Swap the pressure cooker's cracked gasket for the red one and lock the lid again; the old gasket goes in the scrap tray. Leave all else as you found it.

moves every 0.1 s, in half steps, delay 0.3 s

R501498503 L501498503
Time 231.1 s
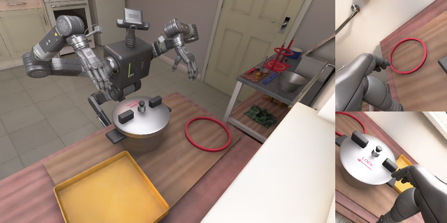C540 R438610418500600500577500436096t515488623i521606624m504606625r487607622l472604602e361612446 L529617461500600500423500564096t515512623i521394624m504394625r487393622l472396602e543594545

hold
Li501500500r500511501l500502501
Li502500500m501500500r500542494l502524507
Li502500500m502500500r502563467l506554496
Lr503550448l507561468
Ll505538455
Ll501511465
Ll500500486
Lr500499495l501500495
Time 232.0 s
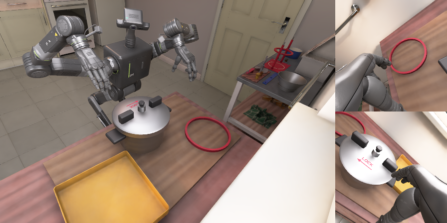C540 R438610418500600500577500436096t515488623i521606624m504606625r487607622l472604602e362612446 L529617461500600500423500564096t515512623i523394624m506394625r489457590l477451597e542594545

Ll501499497
Ri501500500r500489501l500498501 Ll500499497
Ri502500500m501500500r500458494l502476507 Lr500500499l500499499
Ri502500500m502500500r502437467l506446496
Rm502500500r503450448l507439468
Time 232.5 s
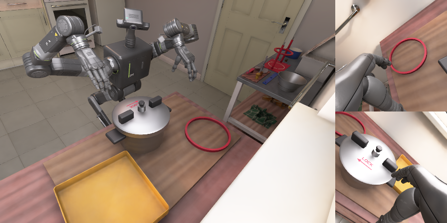C540 R438610418500600500577500436096t515488623i521606624m504606625r487607622l472604602e362612446 L529617461500600500423500564096t515512623i523394624m506394625r490460567l479462561e543594545

Rl505462455
Rl501489465
Rl500500486
Rr500501495l501500495
Rl501501497 B500497500
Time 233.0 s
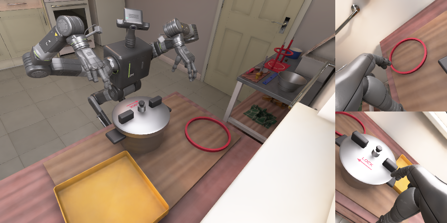C540 R438610418500600500577500436096t515488623i523606624m506606625r490540575l479538577e362612446 L529617461500600500423500564096t515512623i523394624m506394625r490459566l479461560e543594545

Rl500501497 B502490498
Rl500501499 B504479496
B505469494
B506459493
B507452492
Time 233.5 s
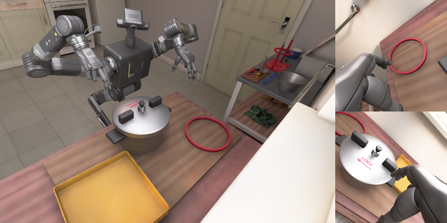C540 R438609417500600500576500436096t515488623i523606624m506606625r490540567l479539560e361612444 L529617460500600500423500564096t515512623i523394624m506394625r490459566l479461560e542594544

B508446491
B509443491
B509441490
B509441490
B509443490
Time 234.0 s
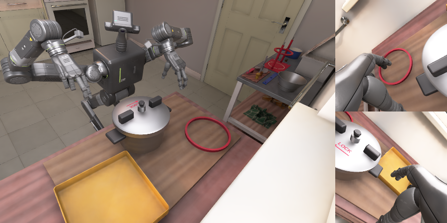C540 R422610398500600500575500433096t515488623i523606624m506606625r490540566l479539560e346612428 L514617438500600500425500566096t515512623i523394624m506394625r490459566l479461560e530594522

B509448491
B507453492
B506461494
B505470495
B503480496
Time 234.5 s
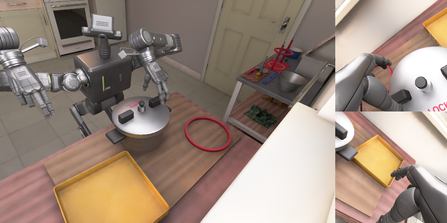C540 R401610372500600501572500431096t515488623i523606624m506606625r490540566l479539560e326612406 L494617410500600500428500569096t515512623i523394624m506394625r490459566l479461560e513594494

B501491498
hold
hold
hold
hold
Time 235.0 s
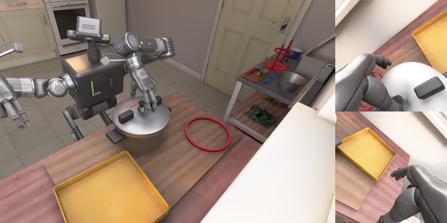C540 R390610361500600501571500430096t515488623i523606624m506606625r490540566l479539560e316611396 L484617397500600500429500570096t515512623i523394624m506394625r490459566l479461560e505594481

hold
hold
hold
hold
L511496519498500503500t500496501i500507501m500504500
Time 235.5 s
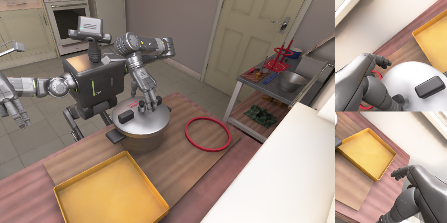C540 R391610361501600500571500430096t515488623i523606624m506606625r490540566l479539560e316612396 L485617397500600500429500570096t515512623i523394624m506394625r490459566l479461560e505594480

L525494535495500504500t500495501i500508501m500505500
L543490559492500509500i501507501m500505500
L558486576488500511500t500494500m500505500
L568486590487500513500i500501500m500505500e569522598
L570490594486500515500t500488502i499505501m500505501r500500499l500500499
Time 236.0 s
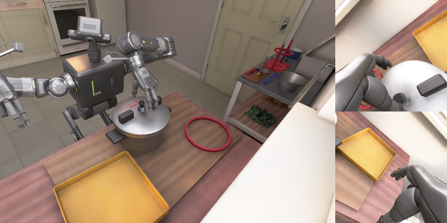C540 R391610361500600500571500430096t515488623i523606624m506606625r490540566l479539560e316612396 L486617400499600499429500570095t515509624i523401625m506397625r490459566l479461560e508594483

R499498502 L569504595486500515500t500499500i500500499m500502500r500501500
L567522592485500516500i500499500
L560550580486500517500
L553570568486500517500i500499500l500500501
L541584554486500515500r500499500e530578596
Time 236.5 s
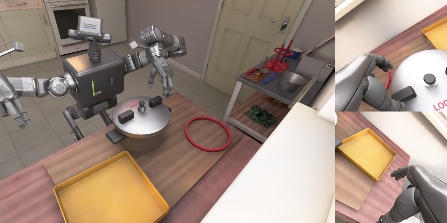C540 R391610362500600500571500430096t515488623i523606624m506606625r490540566l479539560e316612396 L501615420488599487429501570078t515499625i523406626m506404626r490460566l479461559e524601506

L532586545488500511500e520570590
L523570534492500509500e508552568
L516548523496500507500
L510524511497500505500
L502510504
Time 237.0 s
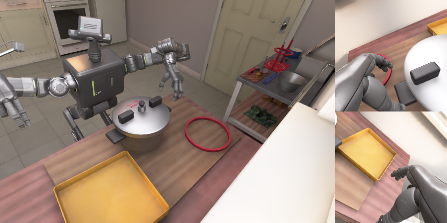C540 R391610361500600500571500430096t515488623i523606624m506606625r490540566l479539560e316612395 L512631435477594476429500570084t515503624i524404626m506404625r490460566l479461560e533619531

hold
hold
hold
hold
hold
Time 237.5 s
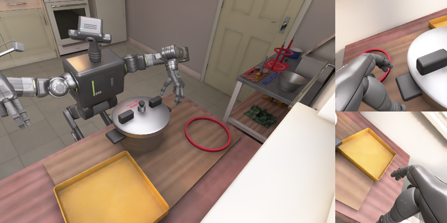C540 R391610362500600500571500430096t515488623i523606624m506606625r490540566l479539560e316612395 L514638437473592473429500570084t515503624i524403625m506404625r490459566l479461560e533624537

L502496504
hold
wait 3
R511502502504498498500
R531512504514492493500e506490499
R556524506526484486500e509480501
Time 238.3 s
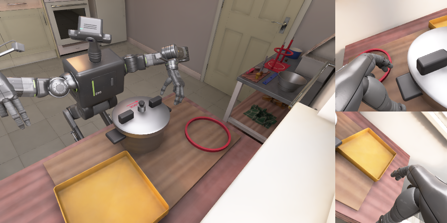C540 R391610362500600500571500430096t515488623i523606624m506606625r490540566l479539560e316612395 L514638437473593473429500570084t515503624i524403625m506404625r490459566l479461560e533624537

R576530504537482476500e511474502
R585530501542486468500e513472502
R583524494545496465500e516472501
R570516488538502468500e516478498
R548508486528506475500e511486498
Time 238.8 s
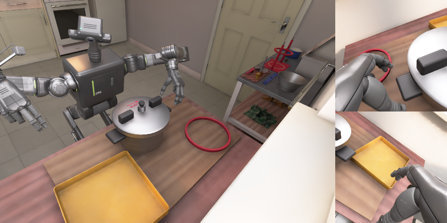C540 R402615363510598519578505437096t515488623i523606624m506606625r490540566l479539560e318609396 L514638437473593473429500570084t515503624i524403625m506404625r490459566l479461560e533624537

R524502492514504485500e506492499
R508500498
hold
hold
hold
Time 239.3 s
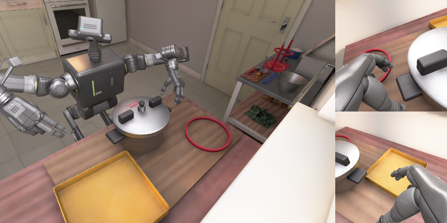C540 R415618361528587542578505438096t515488623i523606624m506606625r490540566l479539560e321603395 L514638437473593473429500570084t515503624i524403625m506404625r490459566l479461560e533624537

hold
hold
R499496504
hold
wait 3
R499498502
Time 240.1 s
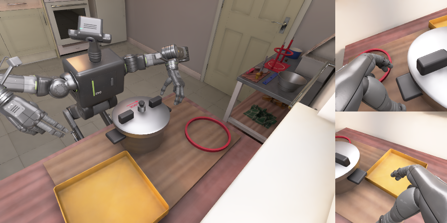C540 R415617362528586541578504438096t515488623i523606624m506606625r490540566l479539560e321604396 L514638437473593473429500570084t515503624i524403625m506404625r490459566l479461560e533624537

R496498502501502498500
R490500501
R486504500504504498500
R482508498506506499500
R479510498507506497500
R477512499507506497500
R477516499509506497500
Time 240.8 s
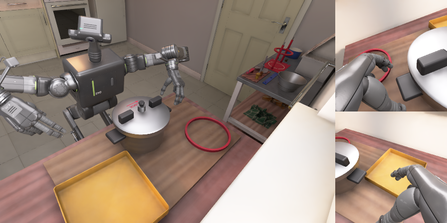C540 R413618361530585542577504436096t515488623i523606624m506606625r490540566l479539560e320606396 L514638437473593473429500570084t515503624i524403625m506404625r490459566l479461560e533624537

R477518499509508497500
R480522501511506495500
R483524503512504496500e486546496
R489526505514504497500e493548488
R496528509513502499500e495556485
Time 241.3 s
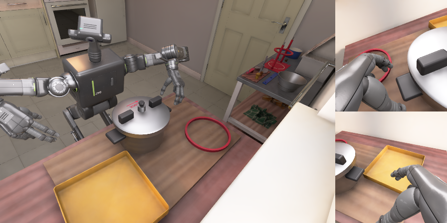C540 R408622361535581546573507432096t515488623i523606624m506606625r490540566l479539560e316614395 L514638437473593473429500570084t515503624i524403625m506404625r490459566l479461560e533624537

R504528512511500498500e500558481
R513528516513498499500e509554475
R521526519512496500500e517550470
R530524524509494504500e522546467
R537520527507492504500e530540462
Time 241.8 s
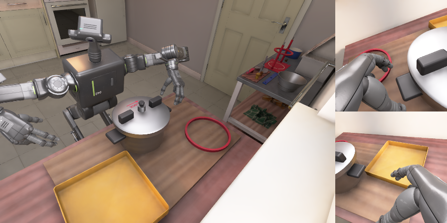C540 R407629362538575554572512432096t515488623i523606624m506606625r490540566l479539560e314626393 L514638437473593473429500570084t515503624i524403625m506404625r490459566l479461560e533624537

R542514530504490505500
R546512532502488508500e542528458
R548506536499488509500e550522454
R550502537495488511500
R549500539492490512500e556502458
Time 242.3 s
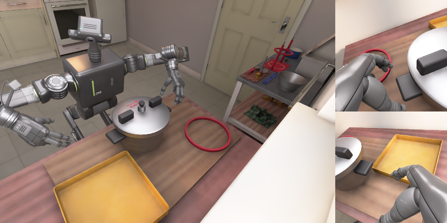C540 R415634368533572561576518437096t515488623i523606624m506606625r490540566l479539560e320636385 L514638437473593473429500570084t515503624i524403625m506404625r490459566l479461560e533624537

R547496541490492515500e545476468
R543492540487492516500e541460474
R539488540483494515500e545462475
R534488536481496514500e543462478
R529488533480498516500e541456484 Le502500501
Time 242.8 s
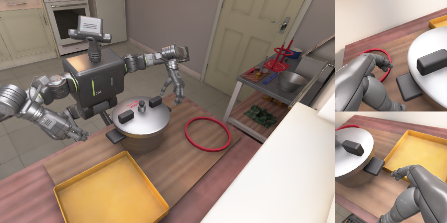C540 R426635377519578560579524443096t515488623i523606624m506606625r490540566l479539560e332638375 L514638437473593473429499570084t515503624i524403625m506404625r490459566l479461560e533624537

R525486531478498515500e537450491
R520488525478500515500e532450495
R516486523480502513500e528454497
R512488518481504511500e526456500
R509488515481504511500e523460501
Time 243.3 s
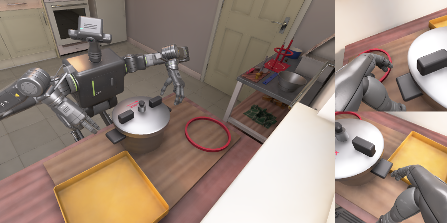C540 R433633384507588546577525441096t515488623i523606624m506606625r490540566l479539560e343628371 L514638437473593473429500570084t515503624i524403625m506404625r490459566l479461560e533624537

R507488512482504510500e517462504
R505488511483504508500e514466504
R502490508487504506500e507470507
R501492506489504505500e506476506
R499494504493502503500e504484505
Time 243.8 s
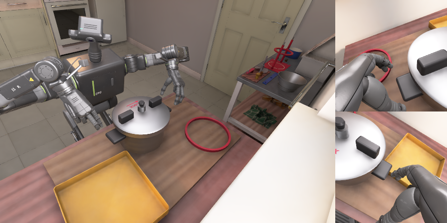C540 R435631387500595532573522435096t515488623i523606624m506606625r490540566l479539560e349617371 L514638437473593473429500570084t515503624i524403625m506404625r490459566l479461560e533624537

R501496503494502501500
hold
hold
hold
hold
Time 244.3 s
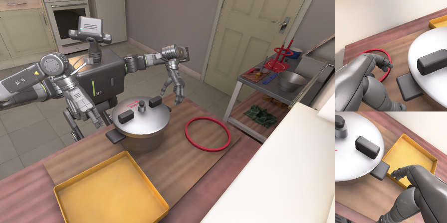C540 R436630388498597525571519432096t515488623i523606624m506606625r490540566l479539560e350612372 L514638437473593473429500570084t515503624i524403625m506404625r490459566l479461560e533624537

hold
R496498502
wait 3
R512484510497500501500t500502500i500495501m500498500
R528468519496500499500t500507501i500490501m500493500
R550448530493500500500t500511501i501486501m500488500
R566440538491500499500t500514501i501488500m500488500e572436511
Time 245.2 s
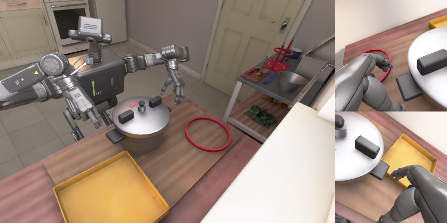C540 R436630388498597525571519432096t515488623i523605624m506606625r490540566l479539560e350612372 L514638437473593473429500570084t515503624i524403625m506404625r490459566l479461560e533624537

R582442547488500500500t500511500i500489500m500488500e588428519
R592452553488500500500t500510500i500489500m500488500e596432525
R599466558488500500500t500511500i500490500m500488500e603440529
R603478558489500498500t500506500i500496500m500490500e602448534
R601490557488500497500t500504500i500497500m500495500e601456540
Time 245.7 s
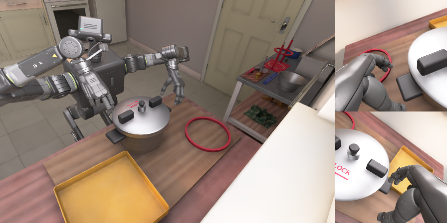C540 R450618395498598518571514431068t515505624i524586626m506590625r490540566l479539560e364600374 L514638437473593473429500570084t515503624i524403625m506404625r490459566l479461560e533624537

R601496557489500498500t500503500m500497500e600464544
R603500558489500498500t500504500e601470550
R601500557489500498500t500504500i500497500m500497500r500500499l500500499e600476556
R598502555489500498500t501514498i499492499m500493498r500500497l500500498e596482558
R589500551489500498500t500501500i500500499m500501500r500499500l500500499e588488560
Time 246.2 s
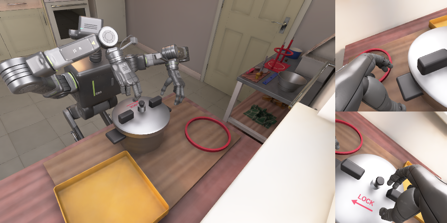C540 R475615409498600509571507430050t515514624i524578626m506578625r490540566l479539560e389588383 L515638438473593473429500570084t515503624i524403625m506404625r490459566l479461560e533624537

R571498542492500497500i500503500m500503500r500500501l500500501e566494548
R549500527494500498500l500500501e546500535
R523500513t500497500e524500518
hold
hold
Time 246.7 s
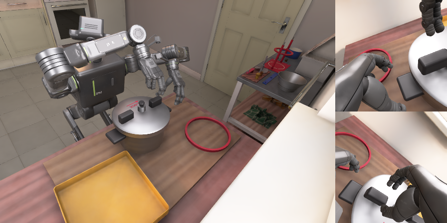C540 R497615421499600501571501430044t515518624i524577625m506577625r490540566l479539559e411583397 L515638438473592473429500570084t515503624i524403625m506404625r490459566l479461560e533624537

R496498499
hold
hold
hold
hold
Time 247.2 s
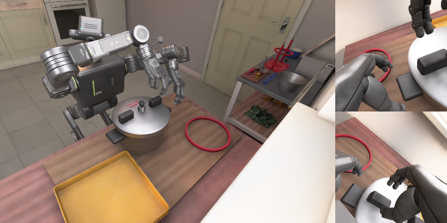C540 R499615422499600500571500430047t515516624i524577625m506578625r490540566l479539560e414583400 L514638438473593473429500570084t515503624i524403625m506404625r490459566l479461560e533624537

hold
R495516497 L492512495
R495536497 L486528488
R495556497 L480546482
R497560498t500503500i500497500m500498500 L482548481t500496500i500502500m500503500
R497558498t500505500i500495500m500496500 L482546483t500494500i500505500m500505500
R497548498t500505500i500495500m500496500e500512488 L484536487t500494500
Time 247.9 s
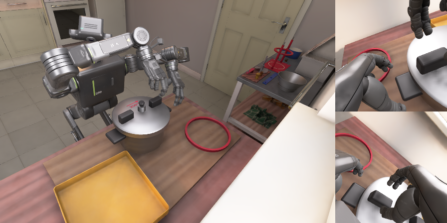C540 R499619422499600500571500430047t515516624i524577625m506578625r490540566l479539560e414584398 L514640437473592473429500570084t515503624i524403625m506404625r490459566l479461560e533625537

R496526499t500504500i500495500m500496500 L488520492t500494500i500504500m501505500
Rt500504500i500495500m500496500 Lt500494500i500505500m501505500
Ri500495500m500496500 Lt500494500m500505500
R497498501t500504500i500495500m500496500 Lt500495500i500505500m500505500
Rt500504500i500495500m500496500 Lt499500500i501500500m499500500
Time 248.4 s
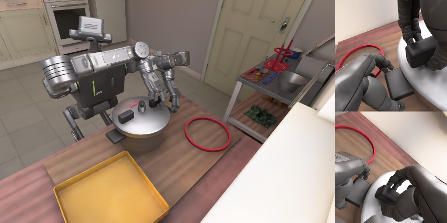C540 R499631421499600500571500430037t515521624i524572625m506573625r490540566l479539560e414588395 L511650433473593473429500570072t515496624i524409625m506409625r490459566l479461560e534629534

Rt500504500i500500499m500496500 Lt500483499i500507500m500508499r500500499l500500498
Rt500504500i500501499m500496500 Lt502465494i499516499m500516497r500500497
Rt500504500i500501500m500498500 Lt504453488i498523498m500523495l501500497
Rt500507499i499496500m500497499 Lr500500497
Rt502523492i498487497m500489495r500500497l500500498 Lt504453486i498525497m499525494r500500497l501499497
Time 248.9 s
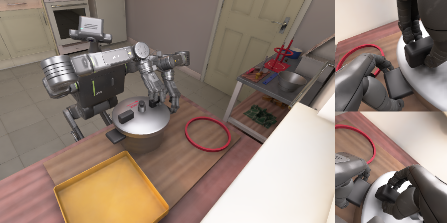C540 R499631421499600500571500430026t515527624i524567626m506567625r490540566l479539560e414588395 L510650433473592473429500570064t515492624i524413625m506413625r490459566l479461560e534629534

Rt504536483i498480493m499481491l501500497 Lm499524494
Rt505540480i498479492m499479490r500500497 Lr500500497l500500498
Rt505540480i497478492m499478490r500500497l501501497 Lr500500497l500500498
R493498503500498500500r500500497
R488498507500494500500t505540479r500500497l500500498 Lr499499497l500499498
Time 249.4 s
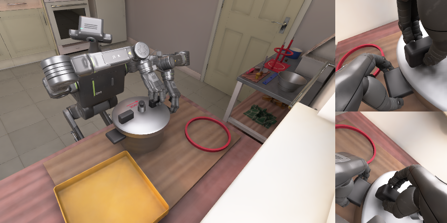C540 R499631421499600500571500430021t515530624i524566625m506566625r490540564l479539558e414588395 L510650433473592473429499570061t515490624i524414626m507414625r490460561l479460555e534629534

R480498513500486500500r500500497l500500498
R474498518500476500500
R466496523500466500500t504537481i498475491m500476489r500501497l500501498 L497498501499500497500i498523497m499523495r500499499l500499499
R462496525502460501500t503535482i497473490m500475488l500501498
R461496522502460501500 Li498520497m500519496r500499499l500499499
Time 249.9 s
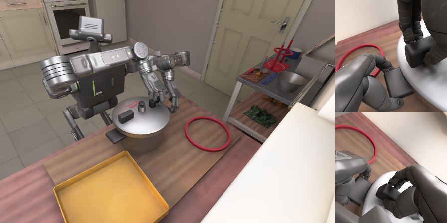C540 R498631422500600499574500432020t516532623i523568626m505567625r490540560l479540554e413588394 L510650433473592473429499570061t515491624i524415626m507414625r490459557l479459552e534628534

R462498518502460501500r499501499l500501499
R461498515501460503500
R461496512501460503500e469520470
R461496508501460503500i499473490r500502499e469522470
R462496504502460501500e469524470 Lm499521495r500499500
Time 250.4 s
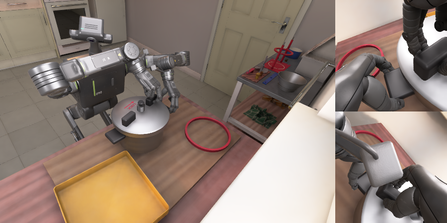C540 R492631425501600499590499457020t516533623i521569626m505568625r490541557l478541551e407592387 L510650433473593473429500571061t516493624i524416626m507416625r490458556l478458551e534628534

R464498500502460501500
R465498499502460501500t505538481i498476491
R466498497499462502500
R466496494499462502500
R467498492499462502500
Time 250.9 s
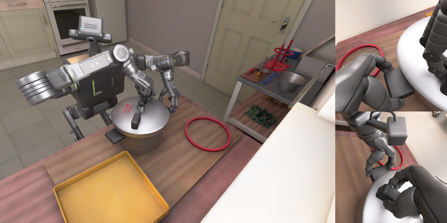C540 R484631428501600500599499489020t514532624i522567625m505567625r490543556l478542551e400597379 L510650433473593473429500571061t516492624i524416625m507416625r490457556l478458551e534628534

R466498490502460501500
R467498488500460500500
R468498486500460500500 Lt502450485
R469498485499462502500e484528485
R469496482499462502500e484524487
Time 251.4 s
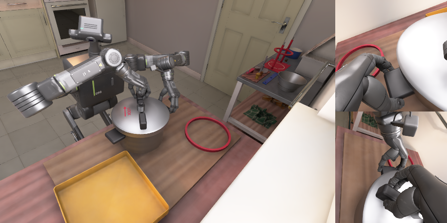C540 R477631427501600500598500522020t514532624i522567625m505567625r490543556l478542551e395605373 L510650433473593473429500571061t516492624i524416625m507416625r490457556l478458551e534629534

R470498480499462502500e489526488
R474498478500460500500e490526489
R475498476500460500500e497526491
R476498475500462500500
R481498478499468502500
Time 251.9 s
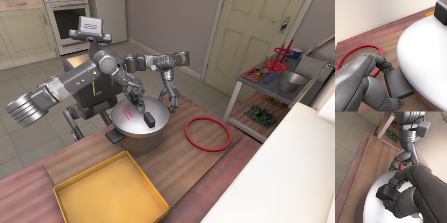C540 R471631424501600500586500552020t514532624i522566625m505567625r490543556l478542551e391612370 L510650433473593473429500571061t516492624i524416625m507416625r490457556l478458551e534629534

R485498483499476502500 Lt502451486i499522497
R492498490
R494498494500496500500
R498498496
hold
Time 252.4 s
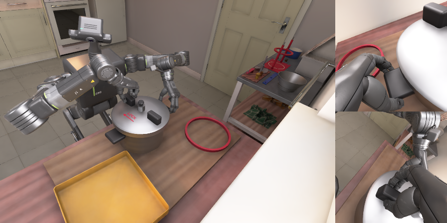C540 R466631419500600500567500574020t514532624i522566625m505567625r490543556l478542551e391618368 L510650433473593473429500570061t516492624i524416625m506415625r490457556l478458551e534629534

hold
R497498498 Lt500474496i499511499m500511498
R496498499 L499498502t501500500i500501500m500501500
L499496502t500501500i500499500m500499500
Lt500501500i500498500m500498500
Lt499500500i500498500m500498500
L498492503t500501500i500497500m500497500
